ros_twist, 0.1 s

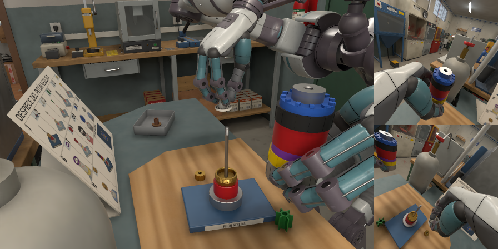R 665 91 242, -1 0 -100, 100 7 -1, 4, tips 22 44 152, 33 64 154, 8 73 154. L 734 362 245, 46 -58 -67, -78 -62 0, 50, tips 22 -22 153, 33 -92 155, 9 -93 155. Camera 960 557 427, -37 -83 -41, -91 42 -4

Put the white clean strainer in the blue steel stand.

right_twist: {linear: {x: 0.085, y: 0.178, z: -0.024}, angular: {x: 0.00, y: 0.00, z: 0.00}}
right_gripper: {position: 0.000}
right_thumb: {thumb_x: 0.000, thumb_y: 0.000, thumb_z: 0.000}
right_index: {index_x: 0.000, index_y: 0.000, index_z: 0.000}
right_middle: {middle_x: 0.000, middle_y: 0.000, middle_z: 0.000}
left_twist: {linear: {x: 0.002, y: -0.001, z: 0.000}, angular: {x: 0.00, y: 0.00, z: 0.00}}
left_gripper: {position: 0.035}
left_thumb: {thumb_x: 0.000, thumb_y: 0.000, thumb_z: 0.000}
left_index: {index_x: 0.000, index_y: 0.000, index_z: 0.000}
left_middle: {middle_x: 0.000, middle_y: 0.000, middle_z: 0.000}
